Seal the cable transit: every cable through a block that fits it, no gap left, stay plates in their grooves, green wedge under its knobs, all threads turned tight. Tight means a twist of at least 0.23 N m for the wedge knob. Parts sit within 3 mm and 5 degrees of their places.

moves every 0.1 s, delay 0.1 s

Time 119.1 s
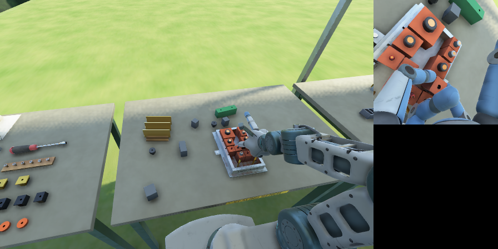C546 R570646365501580561600493506023t500487654i629500634m500530661r524500599e576549270

Rt500491498m500507499
Rt500491501m500506499
Rt500493503m500506498
Rt500495504m500506498
R500500500t500498503m500505498
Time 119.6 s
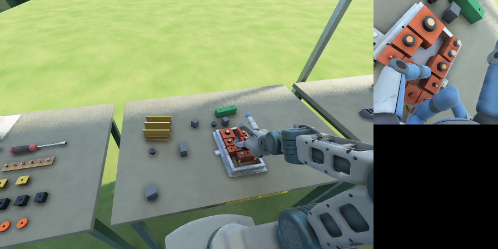C546 R570646365501580560600494506048t500473655i629500634m500540660r524500599e576549270

hold
Rm500501499
hold
Rm500500499
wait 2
R500498500
R500496500
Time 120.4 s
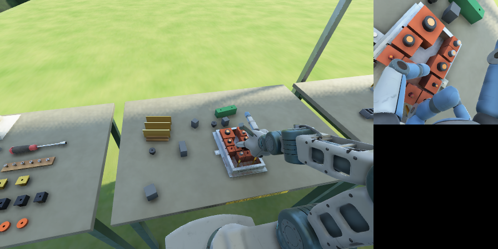C546 R570646365501580560600494506052t500472657i629500634m500543657r524500599e576549270

R500488500
R499478500500499499500
R493467502498492494500e501499484
R486463503495486490500
R482471503494485490500
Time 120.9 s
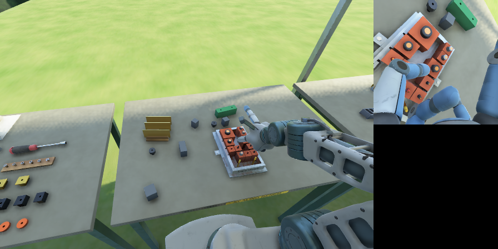C546 R567634366501581558598486517052t500472657i629500634m500543657r524500599e576549265

R482483505496488492500
R488494503498493495500
hold
hold
hold
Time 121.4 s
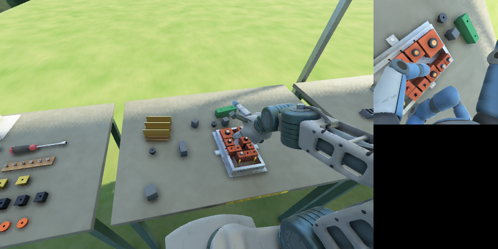C546 R562629366501584555594480528052t500472657i629500634m500543657r524500599e577549266

hold
R492497502498496498500t500504500i496500504m500494500r486500531
R483494504497491495500m500488500r419500565
R468492507495485491500t500504500i496500504m500488500r353500534
R457492508493480488500m500488500
R447493510491476486500t500500501m500494500r412500477
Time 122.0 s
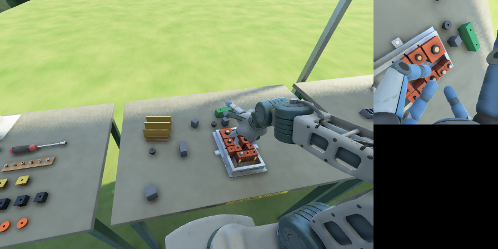C546 R553627368501586551586474544038t500476657i625500637m500533657r431500664e576549274

R442495512490474487500t500507497i497500503m500491496r472500482
R439498512490474488500t500501500i499500500m500496500r491500492
R439499512490475489500m500496500r497500497
R438499512490476491500i501500499m500499502
R438500512490477493500t500503499m500496498
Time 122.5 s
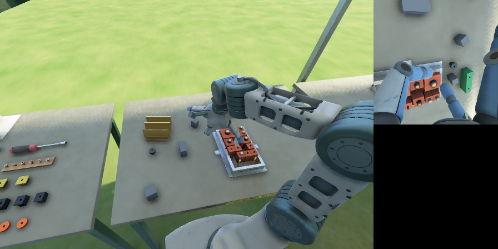C546 R522625374501594534549470582027t500478657i623500639m500524657r377500638e561549298

R439500512490479494500t500512495i497500502m500483492r503500503
R439500512491481496500t500499500i500500499m500499500r499500500
R439502512491483497500t500495502i501500499
R440504512491485498500
R439508512491487499500e449522538
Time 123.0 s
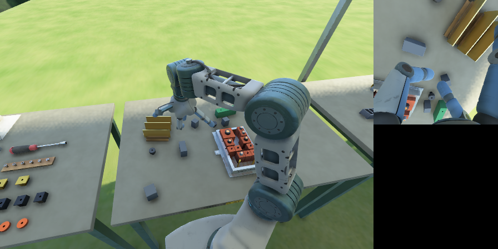C546 R490625379500599517515484598022t500478657i624500638m500520656r376500638e536555320

R442512511491489499500m500502501
R453519509492493500500
R466523507493496501500
R482521504495498501500
R494515502
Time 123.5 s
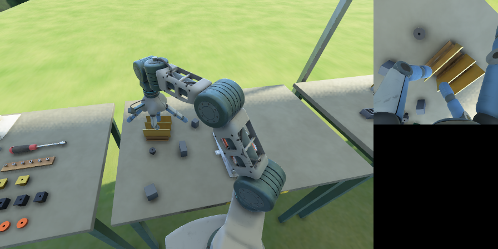C546 R465634384501600501500499600027t500477658i624500638m500523657r376500638e518566335

R499508500
R501502500500500501500
hold
hold
R500500500
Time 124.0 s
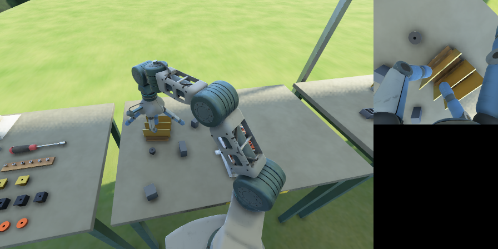C546 R464637384500600500499500600027t500477658i624500638m500523657r376500638e518567336

R500504501t500505500m500496500
R499511503
R500516503500501500500t500505500m500496500
R500518502t500505500m500496500
R500515501t500505500m500496500
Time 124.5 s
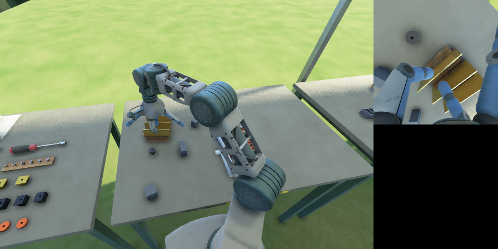C546 R464641385500600500500500600019t500482658i624500638m500519657r376500638e518568336

R499509500t500505500m500496500
R500504500t500505500m500496500
R500501500t500505500m500496500
Rt500506500m500495500
Rt500505500m500495500
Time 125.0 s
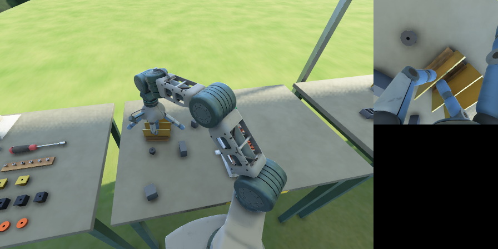C546 R464645385500600500500500600006t500489658i624500638m500514657r376500638e517569337

Rm500495500
Rt500503498i499500501m500496498
Rt500507495i495500504m500489493r503500503
Rt500512492i493500506m500483489r507500506
Ri493500506m500483489r507500506
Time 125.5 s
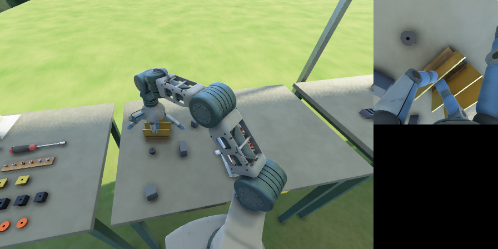C546 R464645385500600500500500600000t500493657i622500640m500510657r377500639e517569337

Ri493500505r507500506
R500497500i493500505m500483490r507500505
R500493500i493500505r507500505
R502483500i493500505r507500505
R504471499500499500500i493500505r507500505
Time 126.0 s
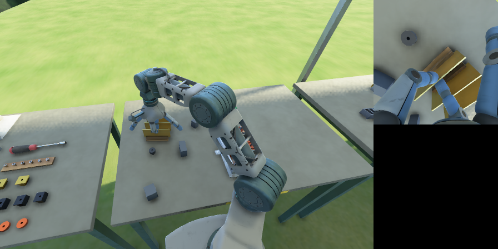C546 R464643385500600500500500600000t500493657i612500648m500510657r388500648e518568337

R518465498i493500504r507500505
R539468497500498500500i493500504e531488488
R557477496500497500500i494500503r502500501e542485483
R565486495500496500500i494500503r498500498e546483479
R565494494499496500500e546485478
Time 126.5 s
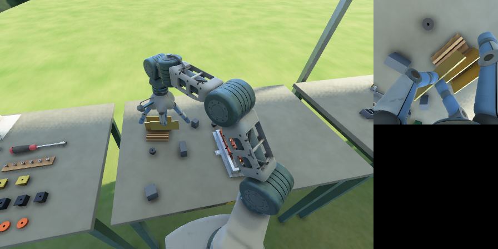C546 R482629384499600501497499600000t500493657i602500654m500510657r395500653e534561329

R566498494499496499500i496500502r501500500e542489478
R567499495499497499500r506500503
R566499494500497500500
R566500495500497500500r506500503
R566500495500496499500r505500503
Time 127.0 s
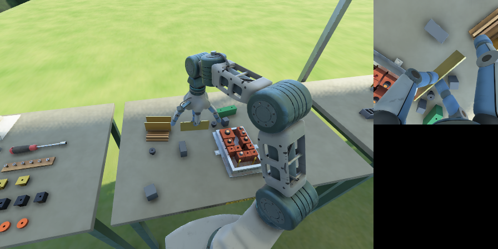C546 R517628381499600501490499599000t500494657i598500656m500510657r398500654e555555317

R566500495499496499500
R566500494499497499500
R561501495500497500500
R552502496
R537504497500498499500r499500499
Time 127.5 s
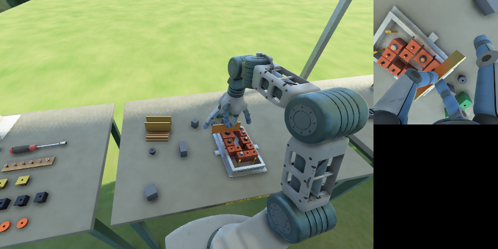C546 R550629378499600501483499599000t500494657i598500656m500510657r402500656e568553307

R521506498
R508506500
R502503500t500511494r501500500
hold
hold
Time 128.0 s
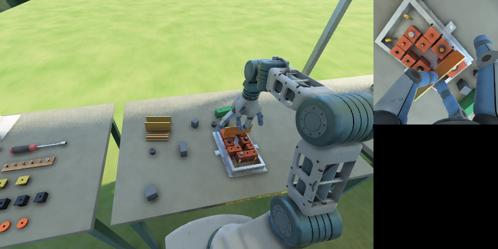C546 R558631377500600500482500598000t500493657i598500656m500510657r402500656e569553307

hold
hold
R500500499499500500500
R500501498498500500500
R500503499
R500505500499500501500
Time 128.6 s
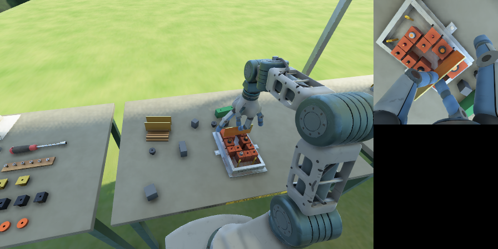C546 R558631377500600499482501598000t500494657i598500656m500510657r403500656e569553307

R500505500
R501506500
R500506500
R500506500
R500505500
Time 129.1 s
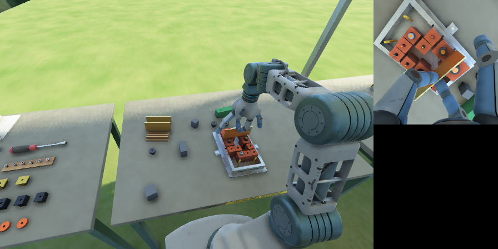C546 R558634377499600498482502598000t500494657i598500656m500510657r403500656e569554308

R500505499e501504500
R500506500
R500506500
R500506500
R500505499
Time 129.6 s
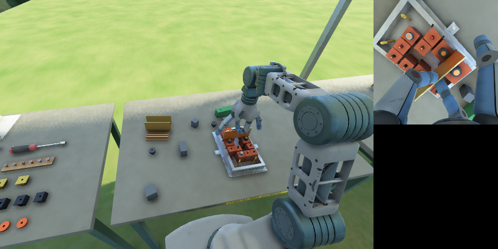C546 R558637377499600498482502598000t500494657i598500656m500510657r403500656e569555309

R500505499
R500506500
R500506501
R500505500
R500505500
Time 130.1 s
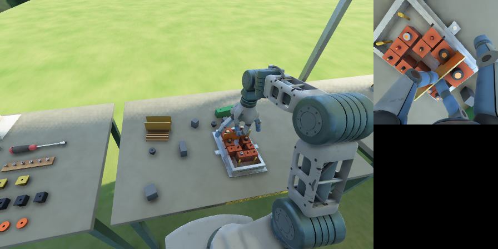C546 R558640377499600498482502598000t500494657i598500656m500510657r403500656e569555309

R500506500
R500506500m500482489
R500506500
R500506500
R500506500
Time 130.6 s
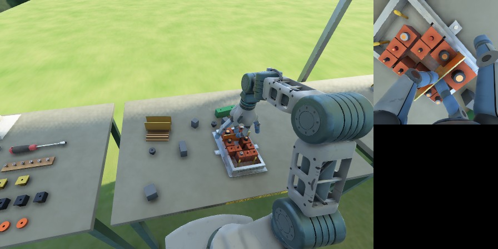C546 R558643377499600498482502598000t500493657i598500656m500510657r403500656e569556310

R500505500
R500503499
hold
hold
R500498500t500509495m500485491
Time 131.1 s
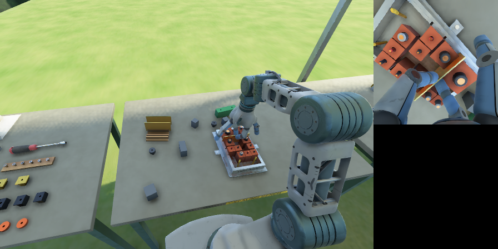C546 R558645377499600498482502598000t500494657i598500656m500510657r403500656e569556311

R500496500t500504498m500493496
R500488500t500499500m500501500
R500480500t500497500m500503500
R500479500t500495500m500504500
R500484500t500491500i511500494m500507500r489500494
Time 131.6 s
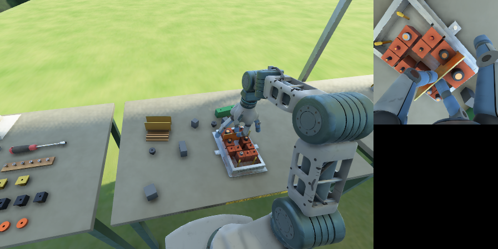C546 R559639377499600498482501598003t500490657i598500656m500513657r403500656e569555309

R500492500i515500491m500504500r485500492
Rt500495500i518500489r481500488
Ri514500490r483500488
Ri512500491r488500491
Ri509500493r492500494
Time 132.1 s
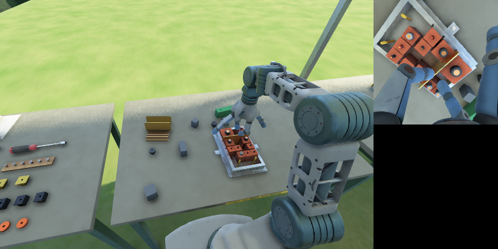C546 R559636377499600498482502598015t500483657i618500643m500517657r381500642e569554308

Rr496500496
Rt500495500i505500495m500505500r509500507
Ri504500495r513500510
Ri504500495r513500510
Rr514500509
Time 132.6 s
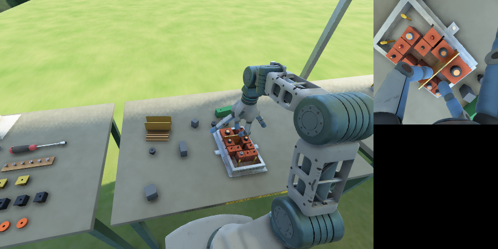C546 R559637377499600498482502598024t500478657i626500636m500521657r388500648e569554308

Ri502500497r515500509
Rr515500508
Rr515500507
Rr516500506
Rr516500506
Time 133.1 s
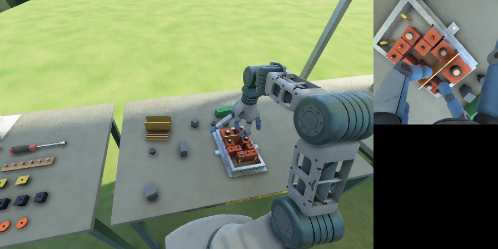C546 R559637377499600498482502598025t500478657i629500634m500522657r406500658e569554308

Rr516500505
Rr516500504
Rr516500503
Rr516500503
R499498500r517500502
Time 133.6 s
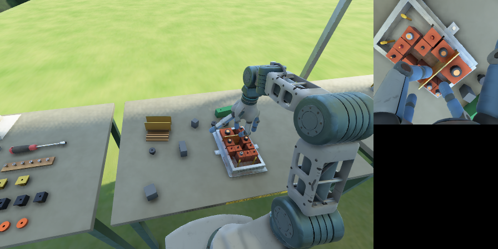C546 R559637377499600498482502598025t500478657i629500633m500522657r430500665e569554308

R497493500r517500501
R493488502r517500500
R479486505500501500500r516500499
R464487508500502499500r516500499
R450491511500503499500r516500498
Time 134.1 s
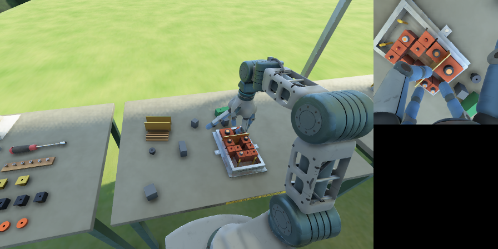C546 R550631379499600498484501599025t500478657i629500633m500522657r456500666e566554310

R443496512500503500500r516500497
R440499513501503500500r516500496
R440499513501503500500r516500496e473510523
R440500513500503500500r515500495
R441500513500503501500r515500494
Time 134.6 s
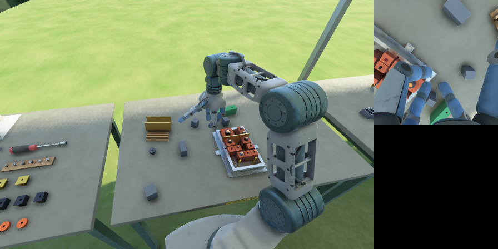C546 R519630385500600499490501599025t500478657i629500633m500522657r479500661e552558322

R440500514501503501500r515500494
R440500513501503500500r514500493
R440500512501503500500r514500492
R440501513501503500500r513500492
R441502513501503501500r513500491
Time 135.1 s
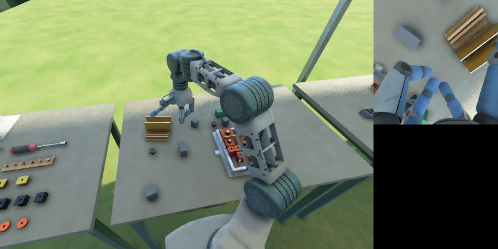C546 R488630392500600499495501600025t500478657i629500633m500522657r500500651e532563335

R442505513501503501500r512500491
R450510511501502500500r512500490
R460514508501502500500r511500490e468520513
R477514505r509500491e482515508
R492513503r506500492e494506503
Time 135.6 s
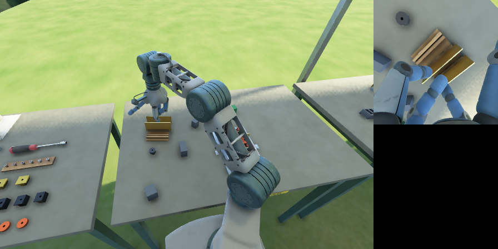C546 R466634397500600500500500600025t500478657i629500633m500522657r515500638e515571343

R499508501r504500494
Rr503500494
Rr502500495
Rr502500495
Rr502500495
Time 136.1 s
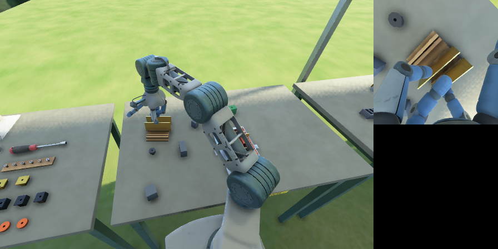C546 R464637397500600500500500600025t500478657i629500633m500522657r521500629e513573344

Rr502500495
Rr501500495
Rr501500495
Rr501500495
Rr501500495
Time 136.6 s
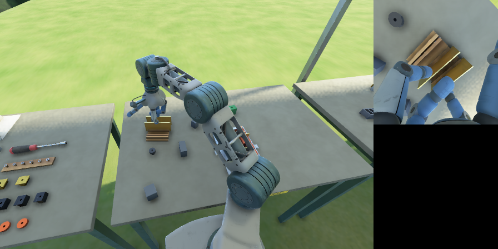C546 R464637397500600500500500600025t500478657i629500633m500522657r523500622e514573344

R500503500r501500495
R499510501500501500500r501500495
R499516502r501500495
R500518502r500500495
R500515500r500500495
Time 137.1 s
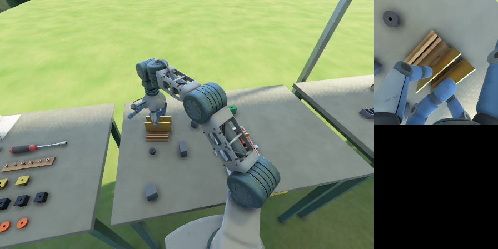C546 R464643398500600500500500600025t500478657i629500633m500522657r525500614e513574345

R500509500r500500495
R500504500r500500495
Rr500500495
Rr500500495
R500500500r500500495
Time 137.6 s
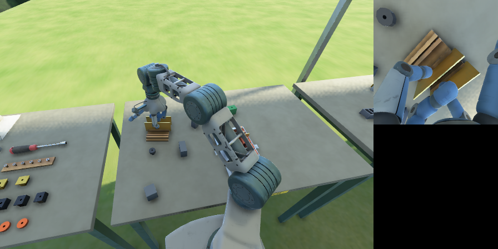C546 R464646398500600500500500600025t500478657i629500633m500522657r524500606e513575345

Rr500500495
Rt500508500m500494500r499500495
Rt500509501r499500495
Rt500510500m500494500
Rt500509499m500494500
Rm500494500r500500499
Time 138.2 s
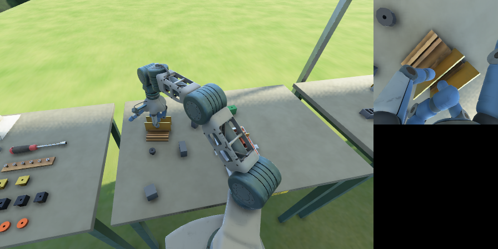C546 R464646398500600500500500600011t500486658i629500633m500517657r524500599e513575345

Rm500493499
Rm500494499
Rt500502499m500494498
Rt500503498m500492497
Rm500490496
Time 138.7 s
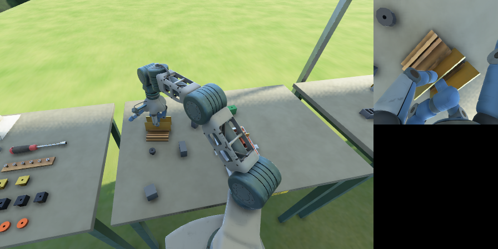C546 R464646398500600500500500600000t500491657i629500633m500510657r524500599e513575345

Rt500504497m500489495
Rt500505496m500488494
Rt500507496m500488493
hold
R500498500
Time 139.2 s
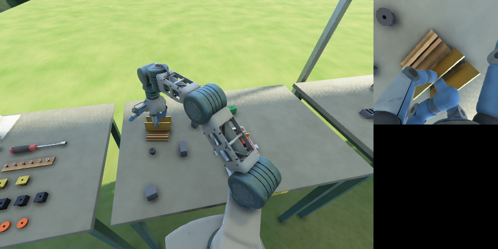C546 R464646398500600500500500600000t500490657i629500633m500507657r524500599e513575345

R500494500
R501485500
R503473499
R512466495500499500500
R531467489500498500500
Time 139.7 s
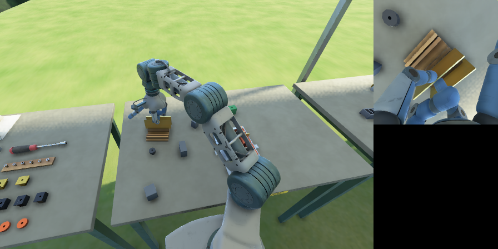C546 R465638398500600500500500600000t500490657i629500633m500507657r524500599e515571343

R548474484499497500500e540481481
R557483482499497500500
R559491482500497499500
R559496481500497499500
R560498480499497500500
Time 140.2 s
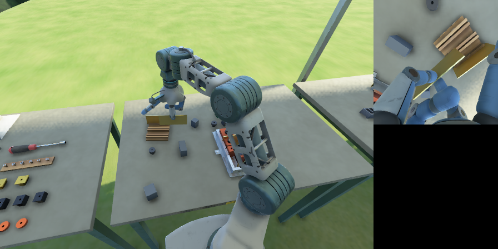C546 R491627389500600501495499600000t500490657i629500633m500507657r524500599e537560330

R560500481499497500500
R559500481499497500500
R559500480499497499500
R559499480499497499500
R560499481500497500500
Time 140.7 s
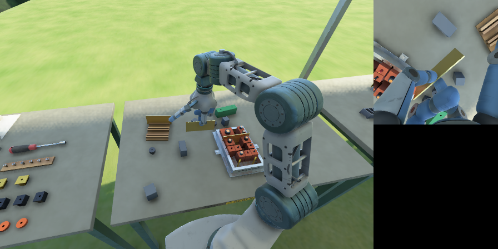C546 R522627379500600500489500599000t500490657i629500633m500507657r524500599e557553313

R559500481500497500500
R559500481499497499500
R555500482499497499500
R548502485
R536504489500498500500
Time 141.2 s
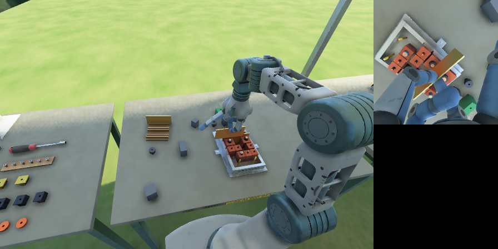C546 R552627369499600500484500599000t500490657i629500633m500507657r524500599e569550299

R520506494
R508506497
hold
hold
hold
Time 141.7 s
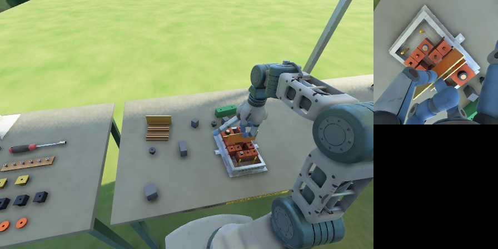C546 R560630367499600500482499598000t500490657i629500633m500507657r524500599e571550296

hold
hold
R500500500501500500500
R500501500503500500500
R500503499503500500500
R500504499
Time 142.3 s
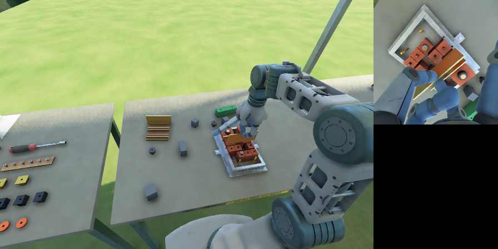C546 R560630367500600503482497598000t500490657i629500633m500507657r524500599e571550295

R500506500
R500506501
R500506500
R501505500
R500505500
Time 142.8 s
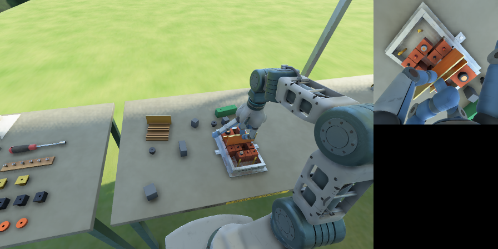C546 R560633367500600503482497598000t500490657i629500633m500507657r524500599e571550295

R500506500
R500506500
R500505500
R500505500
R500506500
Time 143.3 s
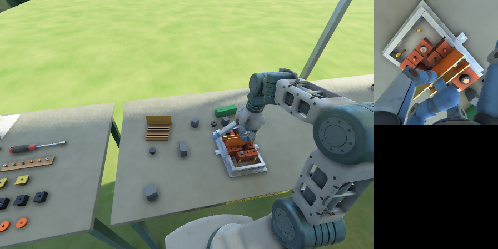C546 R560636367500600503482497598000t500490657i629500633m500507657r524500599e571550296

R500506500
R500506500
R500506500
R500505499
R500505500
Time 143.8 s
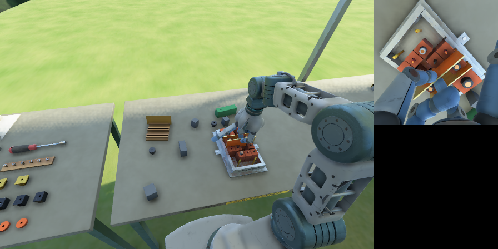C546 R560639367500600503482497598000t500490657i629500633m500507657r524500599e571551297

R500505500
R500506500
R500506500
R500506500
R500505500
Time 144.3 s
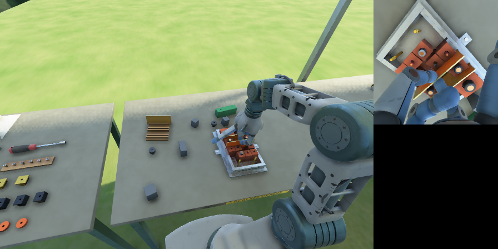C546 R560642367500600503482497598000t500490657i629500633m500507657r524500599e571551298

R500505500
R500505500
R500504500
hold
hold
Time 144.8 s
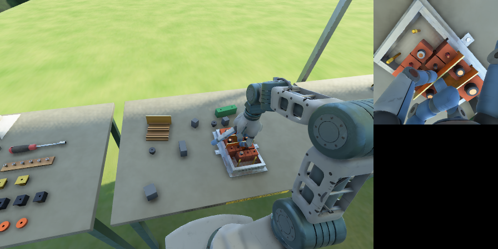C546 R560645367500600503482497598000t500490657i629500633m500507657r524500599e571551299

Rt500496500m500506500
Rt500491500
Rt500491498m500506500
Rt500493500m500507500
Rt500500501m500504501
